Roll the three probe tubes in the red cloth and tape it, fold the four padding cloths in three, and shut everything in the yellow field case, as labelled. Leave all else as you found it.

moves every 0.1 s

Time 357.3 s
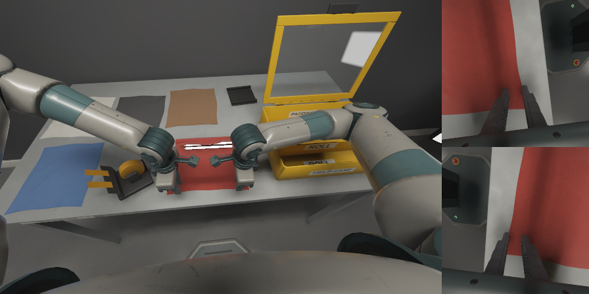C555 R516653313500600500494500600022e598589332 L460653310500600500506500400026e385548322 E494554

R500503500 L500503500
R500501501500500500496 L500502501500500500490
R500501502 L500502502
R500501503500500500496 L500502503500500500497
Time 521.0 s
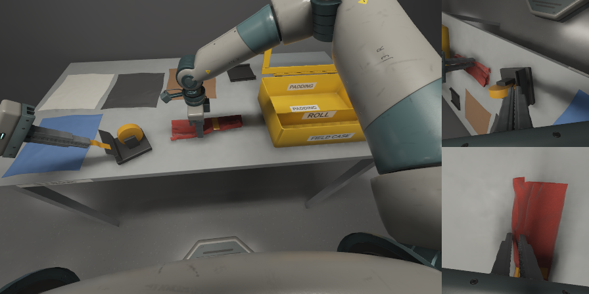C555 R480633359500600504491496600013e554524345 L400605327552579533434562457001e332551226 E494554

R501500501500500500494
R501499501
R501499501500500500495
R501498501
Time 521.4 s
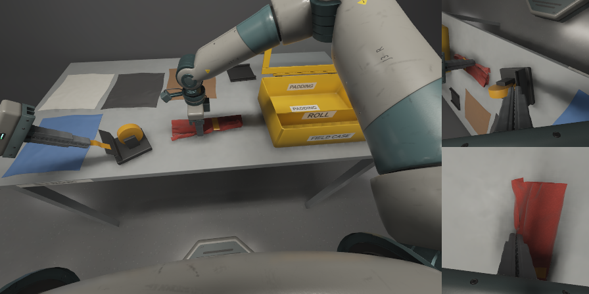C555 R480633360500600504491496600002e554525345 L400605327552578534434562457001e332551226 E494554

R501500501
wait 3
R501500499
hold
hold
R501499499499500500500 L502498500
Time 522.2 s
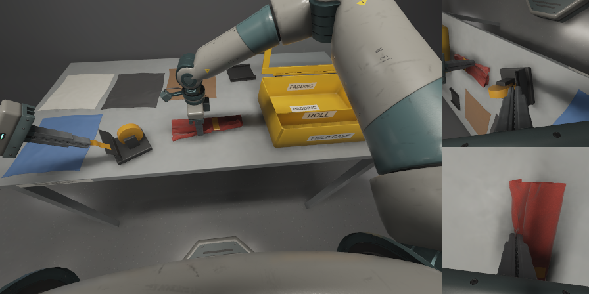C555 R480633360500600504491497600002e554525345 L400605327552578534434562457001e332551226 E494554

R501498499498500500500 L503498501
R501495500496500500500 L505496502
R501493500494500500500 L507495503
R501490502491500500500 L509494504
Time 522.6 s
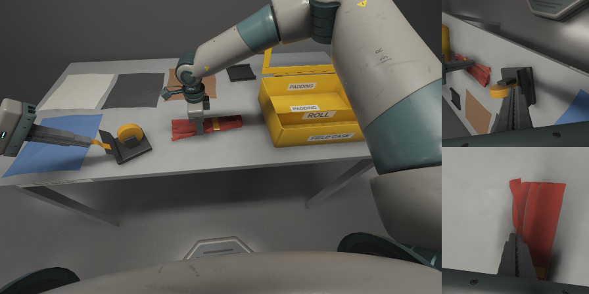C555 R480632360500600500491500600002e554526345 L401604327552578534434562457001e332551227 E494554

R500488503489500499500 L510495505
R501488504487500499500 L511496506
R500489505486500499500 L512497506
R500491506486500499500 L512498506
